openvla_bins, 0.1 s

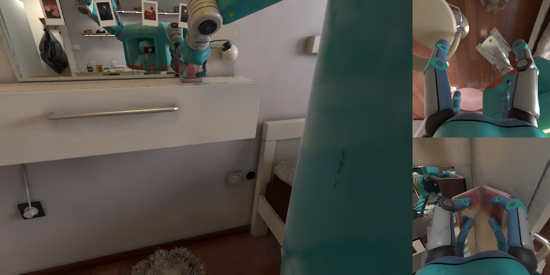R -49 -221 628, -21 21 95, -57 76 -30, 46, tips 0 -30 123, 29 0 123, 0 29 123, -30 0 123. L -223 -150 15, 0 92 40, 51 -35 79, 126, tips 0 73 123, 73 0 123, 0 -73 123, -73 0 123. Camera 263, 0 -92 -40

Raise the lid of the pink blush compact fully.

128 130 129 128 128 128 92 128 128 128 128 128 128 128 128 128 128 128 128 128 128 128 128 128 128 255 128 128 128 128 128 128 128 128 128 128 128 128
